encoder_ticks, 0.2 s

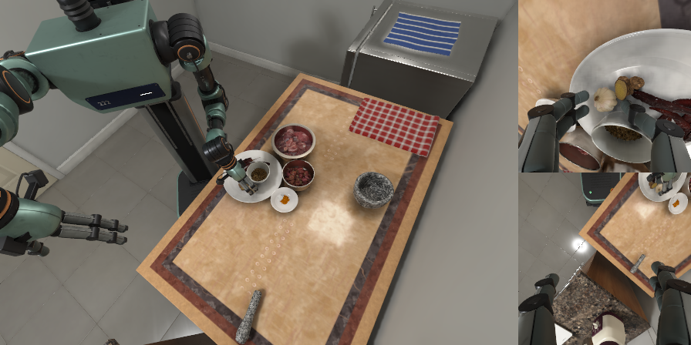R joints 108 -23 6 7 -112 -65, 622 11 480, 0 0 -100, 0 100 0, 126, tips 0 -75 146, 12 74 147, -12 74 147. L joints -19 1 127 -18 -97 17, 345 314 42, 18 31 -93, -91 -30 -27, 43, tips 0 31 146, 12 -30 147, -12 -30 147. Torso joints 715. Camera 807 359 891, -52 0 -86, 19 98 -11
3275,1788,2115,2132,770,1304,126,0,-75,146,12,74,147,-12,74,147,1829,2058,3497,1847,942,2240,43,0,31,146,12,-30,147,-12,-30,147,715

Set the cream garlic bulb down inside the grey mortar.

3274,1788,2116,2131,770,1305,126,0,-75,146,12,74,147,-12,74,147,1821,2068,3487,1856,958,2250,44,0,31,146,12,-30,147,-12,-30,147,715
